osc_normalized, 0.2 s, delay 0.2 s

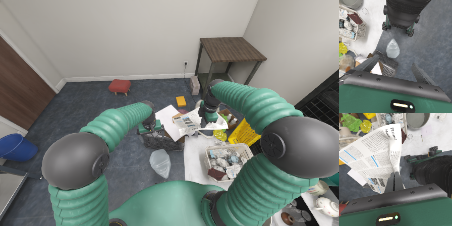R 425 -281 926, 0 0 -100, -100 8 0, 2. L 450 7 848, 0 0 -100, 0 100 0, 110. Base. Camera 109 -17 1490, 61 -14 -78, -22 -98 0

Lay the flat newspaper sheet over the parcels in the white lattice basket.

[0.000, 0.000, -0.111, 0.000, 0.000, 0.000, 0.90, -0.001, -0.001, -0.111, 0.000, 0.000, 0.000, -1.00, 0.000, 0.000, 0.000]
